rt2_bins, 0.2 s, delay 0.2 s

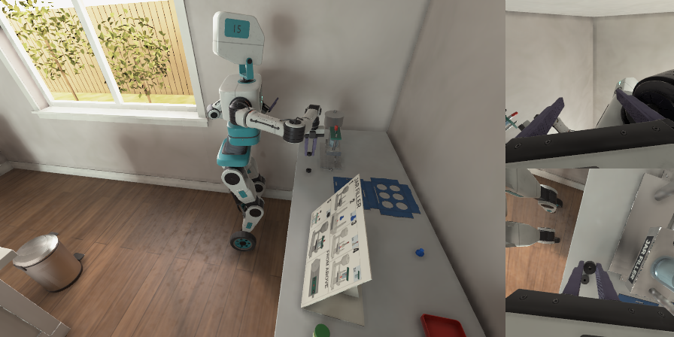R 424 -145 82, 0 0 -100, 100 0 0, 29. L 179 188 328, 43 -46 77, -79 22 58, 128. Base. Camera 233 -1278 823, -10 79 -60, 99 8 -6

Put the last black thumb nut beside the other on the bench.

0 128 128 113 128 128 128 255 128 128 128 128 128 128 0 128 128 128
